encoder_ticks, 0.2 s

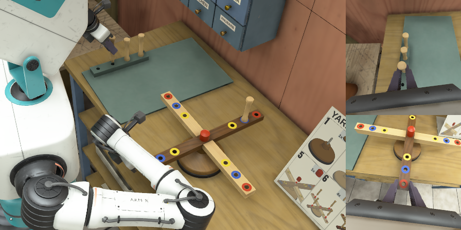R joints 77 18 -94 134 -131 99 102, 344 -17 893, 45 10 -89, 21 -98 0, 36. L joints 67 104 -82 123 -117 54 52, 396 520 904, 46 19 -87, 39 -92 0, 14. Torso joints 357. Base. Camera 49 -795 2002, 29 62 -73, 93 -36 7
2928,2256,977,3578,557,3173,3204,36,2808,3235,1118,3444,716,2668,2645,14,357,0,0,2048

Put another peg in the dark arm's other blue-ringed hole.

2926,2257,977,3575,557,3171,3203,0,2871,3253,1116,3461,789,2687,2520,0,358,0,0,2048
